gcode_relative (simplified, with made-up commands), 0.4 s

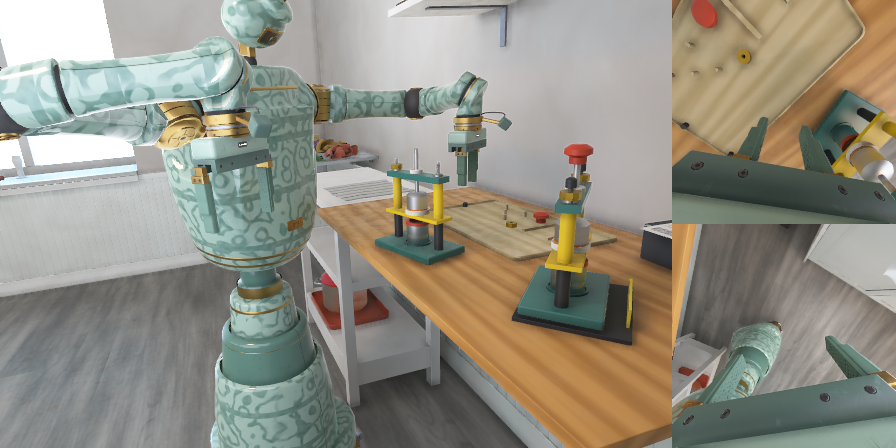R 326 -335 1080, 1 0 -100, 0 -100 0, 110. L 494 271 1025, 0 0 -100, -16 -99 0, 44. Base. Camera 811 -784 1241, -54 79 -28, 83 55 -7

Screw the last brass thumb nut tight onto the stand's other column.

T2 G91 G1 X53.7 Y52.5 Z-57.0 A0.2 B-0.2 C13.7 S43.9
